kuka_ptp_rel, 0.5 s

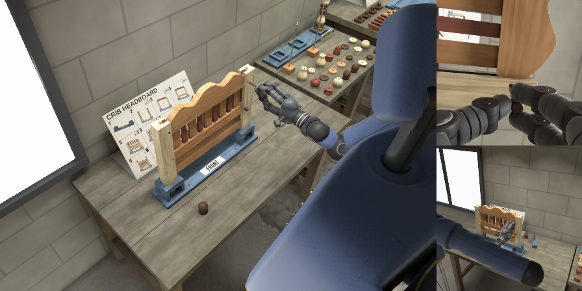R joints 51 70 -104 133 68 -24 35, 693 -318 1044, 98 17 9, -10 3 99, 0, tips 0 -9 176, 15 11 178, -15 11 178. Torso joints 732. Base. Camera -76 416 1889, 55 -39 -74, -57 -82 1

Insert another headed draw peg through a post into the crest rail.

PTP_REL {A1 0.00, A2 -0.33, A3 0.32, A4 -0.40, A5 -0.05, A6 -0.21, A7 2.00}
